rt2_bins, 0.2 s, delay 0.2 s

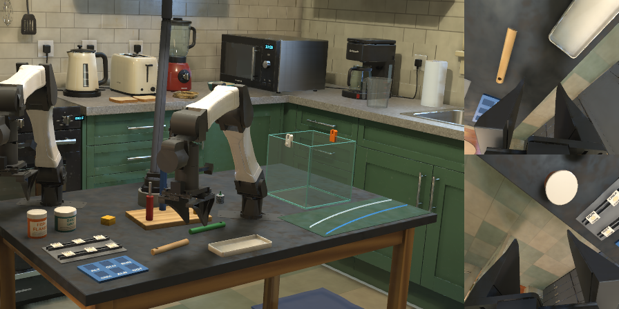R 398 -296 123, 4 1 -100, 0 100 1, 75. L 414 168 92, 5 4 -100, 45 89 6, 49. Camera 2075 313 635, -98 -4 -22, -5 100 5

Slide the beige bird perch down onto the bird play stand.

0 128 128 128 128 128 128 0 130 105 118 125 125 114 88
